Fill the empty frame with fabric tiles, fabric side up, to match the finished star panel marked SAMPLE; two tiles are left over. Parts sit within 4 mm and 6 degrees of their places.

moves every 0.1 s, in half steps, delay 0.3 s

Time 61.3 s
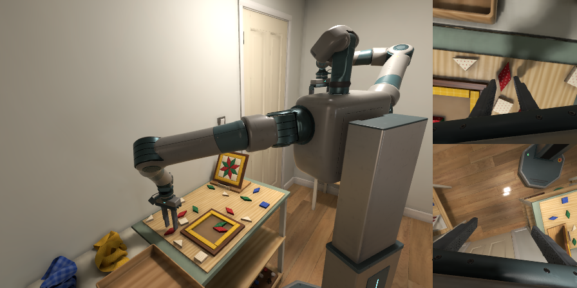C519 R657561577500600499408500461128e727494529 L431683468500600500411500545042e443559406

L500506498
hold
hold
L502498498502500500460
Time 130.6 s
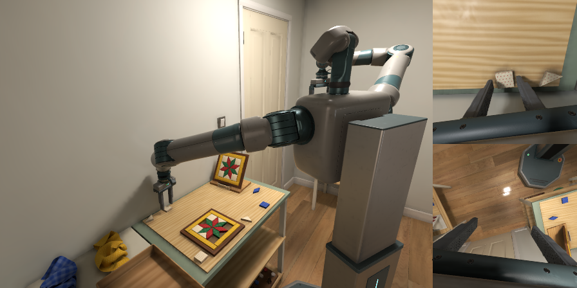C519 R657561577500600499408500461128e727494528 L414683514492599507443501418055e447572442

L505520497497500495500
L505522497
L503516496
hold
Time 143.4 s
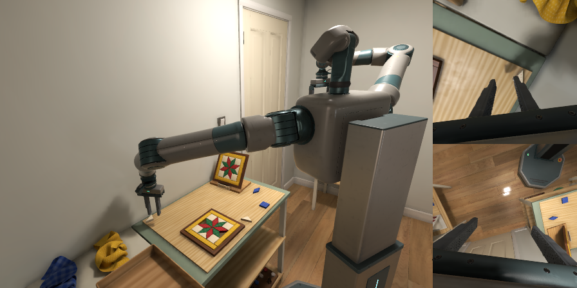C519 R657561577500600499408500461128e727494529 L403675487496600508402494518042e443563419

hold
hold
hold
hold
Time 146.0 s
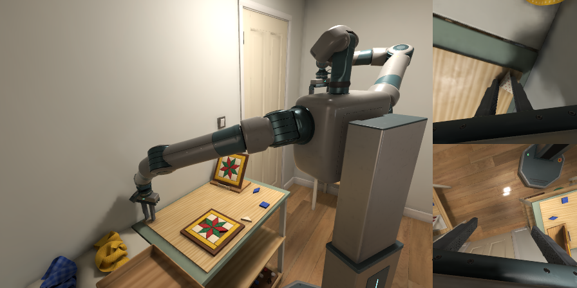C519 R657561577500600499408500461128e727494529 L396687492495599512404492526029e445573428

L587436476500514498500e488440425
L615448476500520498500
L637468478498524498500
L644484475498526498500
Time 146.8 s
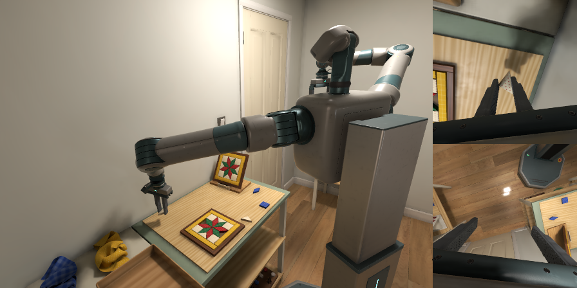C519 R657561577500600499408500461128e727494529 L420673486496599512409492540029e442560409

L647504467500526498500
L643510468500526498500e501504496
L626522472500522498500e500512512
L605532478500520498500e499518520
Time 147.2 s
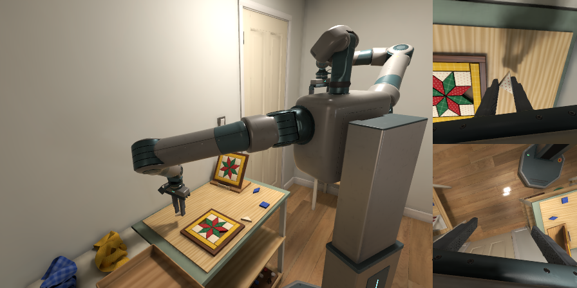C519 R657561577500600499408500461128e727494529 L447673481498599513417492555029e443559401

L572538483e498520522
L540534490
L517522495
L505510497500502500500
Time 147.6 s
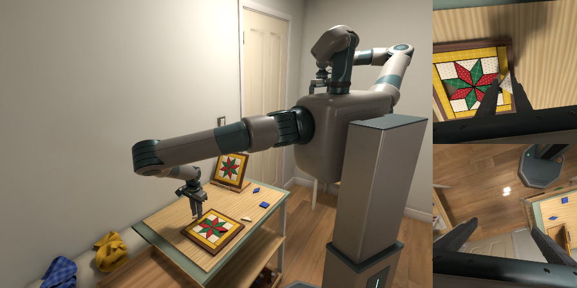C519 R657561577500600499408500461128e727494529 L466676477500599513424492564029e443560402

hold
hold
hold
L502502500
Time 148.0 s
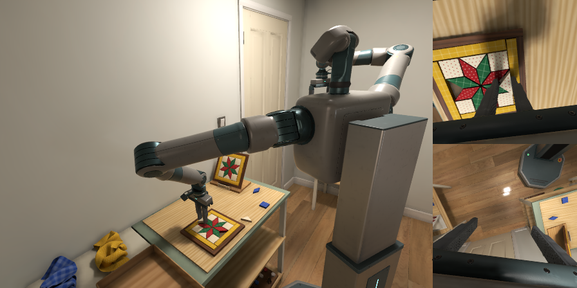C519 R657561577500600499408500461128e727494529 L471681475501599513425492566029e443563404

L502506502
L502508502
L500508500
L500506498
L500504498500500500510
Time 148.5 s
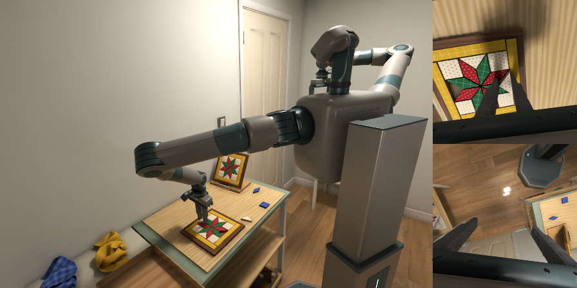C519 R657561577500600499408500461128e727494529 L471682476501599513426492567029e443563405

L502500498500500502508
hold
hold
L500496498
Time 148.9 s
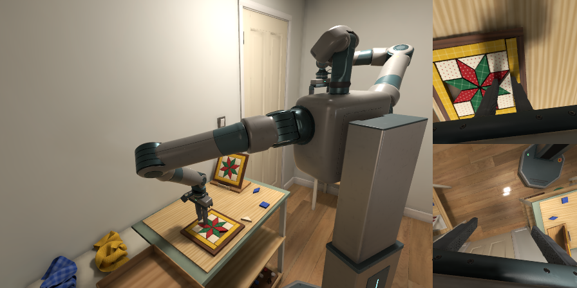C519 R657561577500600499408500461128e727494529 L471683476501599513426492567038e443564405

L502482498
L508468499500504500505
L526456502500516502500
L546456503497528504500
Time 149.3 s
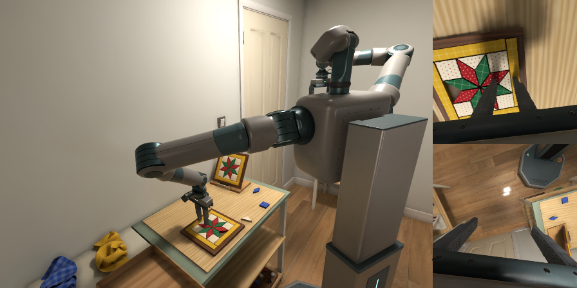C519 R657561577500600499408500461128e727494529 L471683476500599513426492567037e443564406

L566464507497540504500
L575476510495544505500
L580488509495548505500
L580494509495548505500e499518567
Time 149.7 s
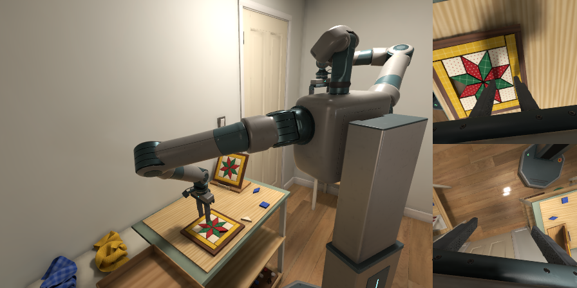C519 R657561577500600499408500461128e727494529 L476676476501599512433491574042e443562406

L580496507495550505500e501518571
L578498506495550503500e504518576
L578498508495548503500
L580498507495548503500
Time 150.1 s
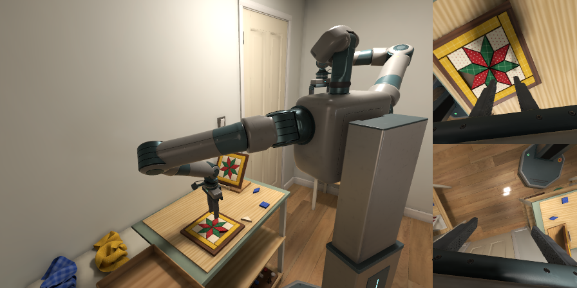C519 R657561577500600499408500461128e727494529 L487674478500600509453492588042e443564412

L580498509495548503500
L580498507493550503500
L580500507494550501500
L580502507496550501500
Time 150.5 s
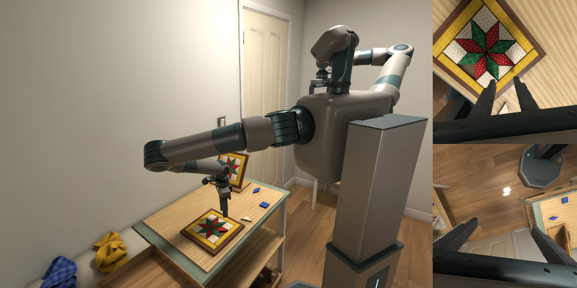C519 R657561577500600499408500461128e727494529 L500674479500600507481493598042e444568425

L580508507496548501500
L578514506496548501500e534524601
L572526508496544501500e539530595
L562534506496538501500
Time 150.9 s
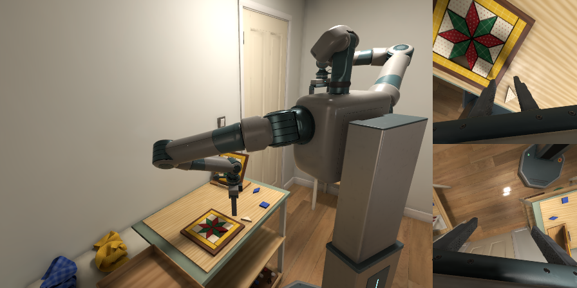C519 R657561577500600499408500461128e727494529 L516674481500600503514497599042e448574444

L542538503496526499500
L522534500498514500500
L508522499
L502512498
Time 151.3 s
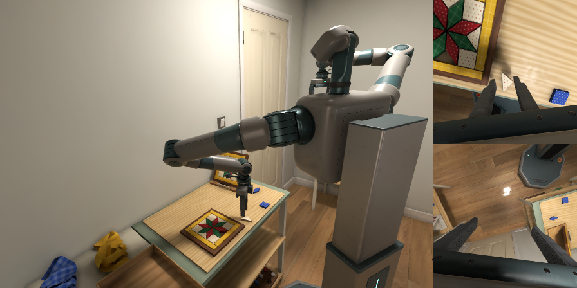C519 R657561577500600499408500461128e727494529 L526678482500600501536499593042e453578456

hold
L500500498
hold
hold
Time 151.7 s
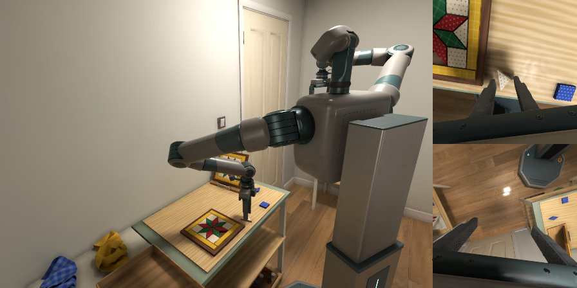C519 R657561577500600499408500461128e727494529 L529683483500600500542500591042e456581459

hold
hold
L498500498
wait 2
L498510498500502500500
L500520498
L500522498
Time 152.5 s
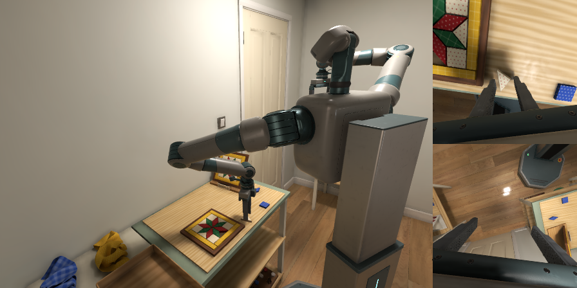C519 R657561577500600499408500461128e727494529 L529683483500600500542500591042e456581459

L500516498
hold
hold
hold
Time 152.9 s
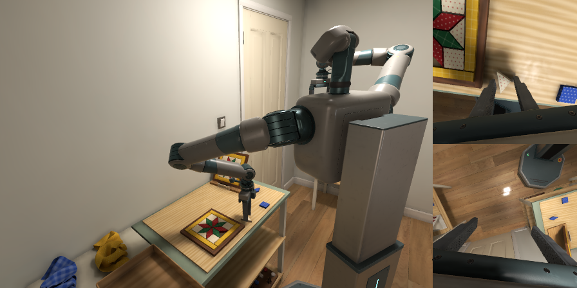C519 R657561577500600499408500461128e727494529 L529686483500600500543500590042e456582459

L500500498500500500460
L500500498500500500460
L500500498500500500466
hold
L500492498
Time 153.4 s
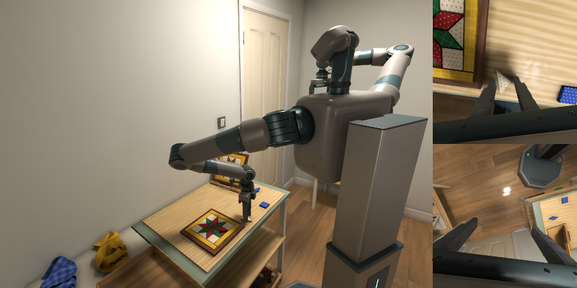C519 R657561577500600499408500461128e727494529 L529687483500600500543501590029e456583459

L500478498
L495460495500496500500
L488446488500488500500
L477446482500476500500
L468458473500466500500
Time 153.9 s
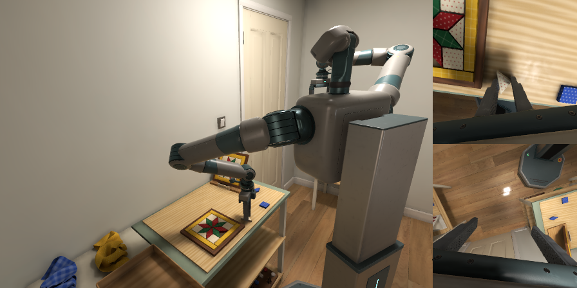C519 R657561577500600499408500461128e727494529 L529685483500600500543500590029e456582459

L461472467500460500500
L457484465500456500500
L457490465500454500500
L457494465500454500500
